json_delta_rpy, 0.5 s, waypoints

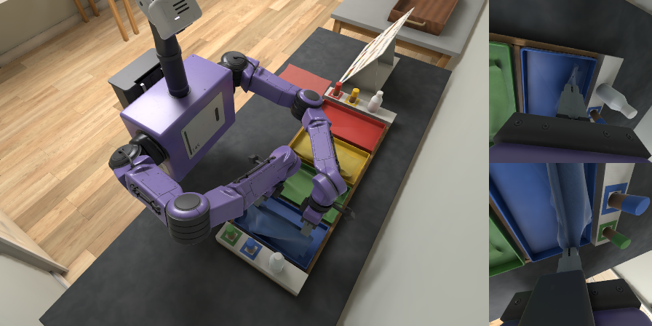R 368 -56 911, -23 -32 -92, 7 -95 31, 2. L 554 -59 912, -1 -32 -95, -1 -95 32, 2. Base. Camera 600 -436 1800, -33 45 -83, 83 56 -3

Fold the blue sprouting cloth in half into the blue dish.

{"right": {"position": {"x": -0.4, "y": 22.6, "z": -18.5}, "rotation": {"roll": -1.0, "pitch": 0.1, "yaw": 0.1}, "grip": 0.00}, "left": {"position": {"x": -0.3, "y": 23.5, "z": -17.8}, "rotation": {"roll": -1.3, "pitch": -0.1, "yaw": 0.0}, "grip": 0.00}, "base": {"forward": 0.2, "left": 0.0, "turn_left": 0.0}}
